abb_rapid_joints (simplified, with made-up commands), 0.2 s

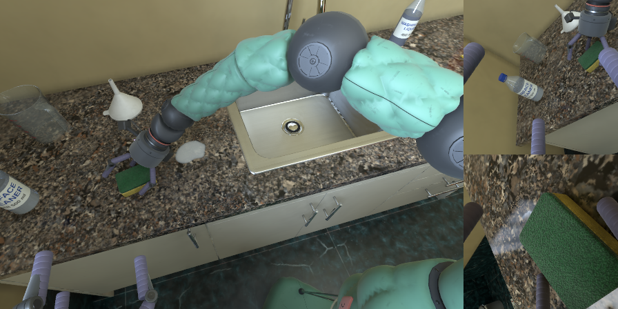R joints 7 69 0 66 52 33 99, 767 -60 948, 42 64 -65, 55 -75 -38, 102. L joints 12 -6 37 119 118 50 -10, 528 105 1224, 76 -63 -17, -64 -68 -35, 102. Torso joints 335. Camera 355 55 1524, 29 -46 -84, -87 -50 -3
T_ROB_R: MoveAbsJ [7.1,69.0,0.0,65.5,52.3,32.6,99.2], v10, fine, tool0;
T_ROB_R: g_MoveTo 102.0;
T_ROB_L: MoveAbsJ [11.7,-6.1,37.2,118.9,118.5,50.2,-9.5], v10, fine, tool0;
T_ROB_L: g_MoveTo 102.0;
Set_torso [334.9];

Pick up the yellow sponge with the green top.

T_ROB_R: MoveAbsJ [7.1,69.1,0.1,65.4,52.6,32.5,98.8], v10, fine, tool0;
T_ROB_R: g_MoveTo 61.9;
